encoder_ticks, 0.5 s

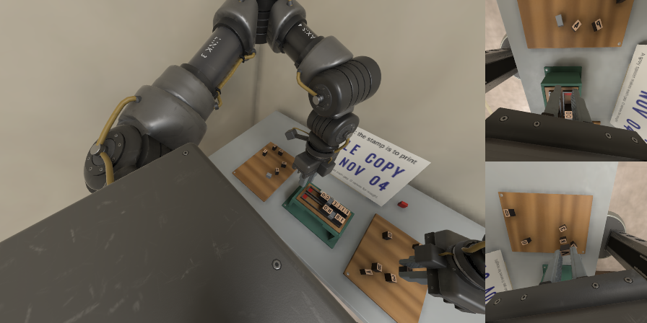R joints 114 24 -110 134 -68 9 89, 388 -164 119, 1 0 -100, -94 -33 -1, 17. L joints 112 22 -109 128 -64 10 96, 405 121 117, -2 -10 -99, 99 -17 0, 21. Torso joints 663. Base. Camera 97 58 549, 38 45 -81, 77 -64 0
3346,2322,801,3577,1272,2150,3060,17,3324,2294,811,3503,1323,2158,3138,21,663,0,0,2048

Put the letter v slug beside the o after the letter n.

3365,2083,880,3417,1282,2235,3270,0,3300,2395,749,3560,1289,2105,2627,21,662,0,0,2048
